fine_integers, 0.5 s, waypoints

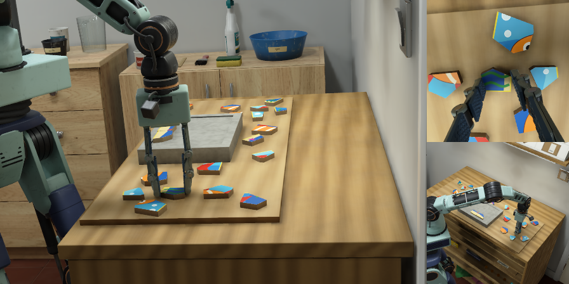R 595 -36 40, 0 1 -100, -75 -66 0, 45. Base. Camera 1460 -954 491, -61 74 -29, 78 62 -7
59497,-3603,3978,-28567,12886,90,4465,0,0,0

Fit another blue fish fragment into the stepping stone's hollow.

58276,-2114,8689,-28565,12872,77,3550,3,0,0
